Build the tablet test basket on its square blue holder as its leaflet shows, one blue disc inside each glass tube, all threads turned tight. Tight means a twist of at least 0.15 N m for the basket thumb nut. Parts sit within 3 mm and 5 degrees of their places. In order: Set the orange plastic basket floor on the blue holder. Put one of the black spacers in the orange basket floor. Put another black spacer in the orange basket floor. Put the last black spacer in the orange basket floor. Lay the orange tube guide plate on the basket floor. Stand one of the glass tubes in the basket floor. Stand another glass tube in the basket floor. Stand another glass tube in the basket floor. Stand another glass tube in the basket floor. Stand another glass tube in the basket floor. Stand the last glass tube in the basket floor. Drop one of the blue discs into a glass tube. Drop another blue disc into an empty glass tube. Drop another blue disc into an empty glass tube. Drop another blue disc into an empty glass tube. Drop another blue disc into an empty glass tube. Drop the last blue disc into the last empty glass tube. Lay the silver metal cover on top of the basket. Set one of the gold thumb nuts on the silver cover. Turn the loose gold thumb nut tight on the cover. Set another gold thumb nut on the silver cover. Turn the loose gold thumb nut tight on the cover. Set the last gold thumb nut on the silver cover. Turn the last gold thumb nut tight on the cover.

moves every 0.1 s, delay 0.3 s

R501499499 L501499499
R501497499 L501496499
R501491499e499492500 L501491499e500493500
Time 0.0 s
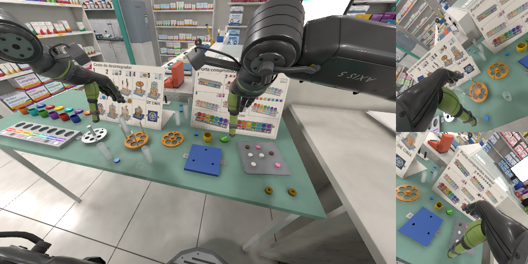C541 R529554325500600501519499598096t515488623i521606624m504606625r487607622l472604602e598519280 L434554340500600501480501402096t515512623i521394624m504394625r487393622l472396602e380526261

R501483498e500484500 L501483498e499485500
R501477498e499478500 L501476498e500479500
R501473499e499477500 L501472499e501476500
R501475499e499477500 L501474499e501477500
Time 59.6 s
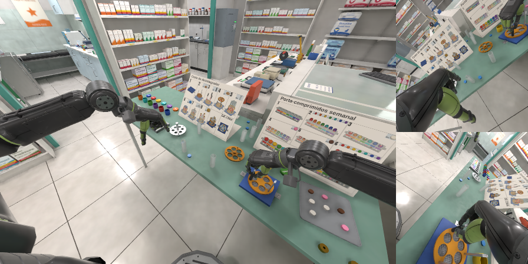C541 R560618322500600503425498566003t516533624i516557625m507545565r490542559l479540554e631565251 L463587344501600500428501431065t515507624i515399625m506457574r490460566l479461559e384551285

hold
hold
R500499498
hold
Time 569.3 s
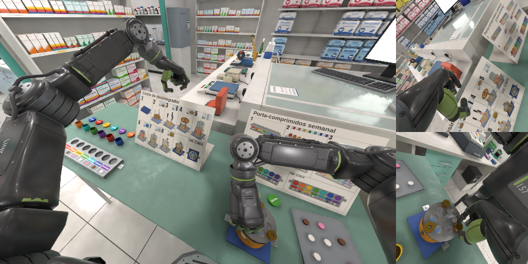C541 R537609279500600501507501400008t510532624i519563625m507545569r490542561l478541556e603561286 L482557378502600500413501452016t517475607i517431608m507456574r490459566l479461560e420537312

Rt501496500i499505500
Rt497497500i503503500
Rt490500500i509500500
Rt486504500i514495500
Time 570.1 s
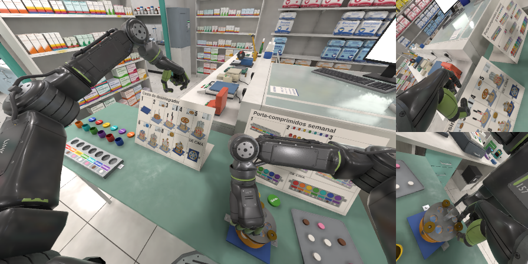C541 R537609279500600501507501400013t507528624i524566625m507545569r490542561l478541556e603561285 L482557378502600500413501452016t517475607i517431608m507456574r490459566l479461560e420537312

Rt510507500
hold
Rt508505499i496494498
Rt509505498i496494497
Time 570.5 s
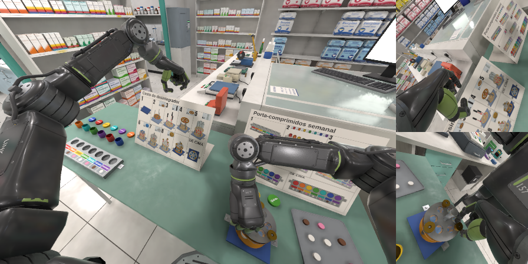C541 R537609279500600501507501400000t502537624i528557625m507545569r490542561l478541556e603561285 L482557378502600500413501452016t517475607i517431608m507456574r490459566l479461560e420537312

Ri495494497
Rt509506498i495494497
Rt509507498i495494497
Rt509507498
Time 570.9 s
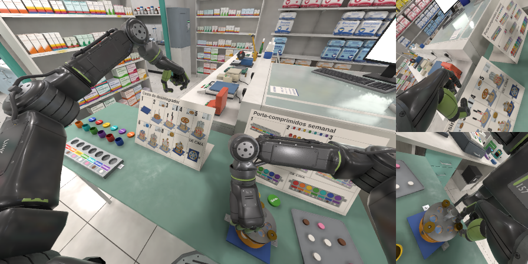C541 R537609279500600501507501400002t504535624i526559626m507545569r490542561l478541556e603561286 L482557378502600500413501452016t517475607i517431608m507456574r490459566l479461560e420537312

Rt509508498i497493497
Rt503499500i498501500
Rt502497500i499503500
Rt500495500i500505500
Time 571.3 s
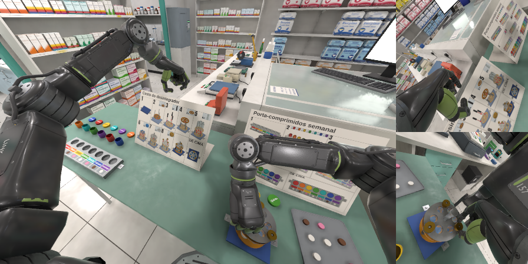C541 R537609279500600501507501400006t508533624i522562625m507545569r490542561l478541556e603561285 L482557378502600500413501452016t517475607i517431608m507456574r490459566l479461560e420537312

Rt499497500i502503500
Rt495499500i505500500
Rt492503500i508497500
Rt491506500i509494500
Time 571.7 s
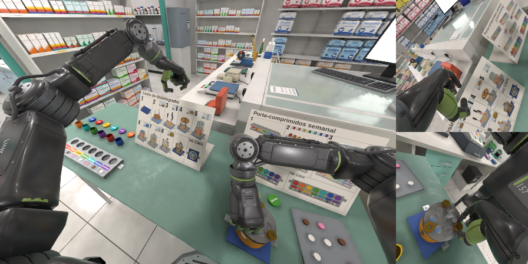C541 R537609279500600501507501400011t510529624i520565625m507545569r490542561l478541556e603561285 L482557378502600500413501452016t517475607i517431608m507456574r490459566l479461560e420537312

Rt494507500i505494500
Rt501508500i500493499
Rt506510499i495491498
Rt509510499i494490498
